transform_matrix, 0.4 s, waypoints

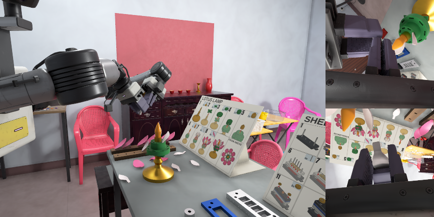R 484 198 1038, 55 27 -79, -70 66 -27, 27. L 504 225 1053, -31 -64 -71, 65 41 -65, 3. Base. Camera 580 -598 1178, -2 98 -17, 100 2 0
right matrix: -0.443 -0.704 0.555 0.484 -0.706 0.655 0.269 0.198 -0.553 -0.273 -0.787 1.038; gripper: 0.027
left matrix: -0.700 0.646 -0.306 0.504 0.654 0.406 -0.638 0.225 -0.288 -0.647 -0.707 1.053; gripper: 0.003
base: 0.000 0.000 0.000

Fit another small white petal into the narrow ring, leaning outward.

right matrix: -0.442 -0.706 0.554 0.484 -0.706 0.654 0.270 0.198 -0.553 -0.272 -0.787 1.038; gripper: 0.038
left matrix: -0.699 0.646 -0.307 0.504 0.654 0.405 -0.639 0.225 -0.288 -0.647 -0.706 1.053; gripper: 0.000
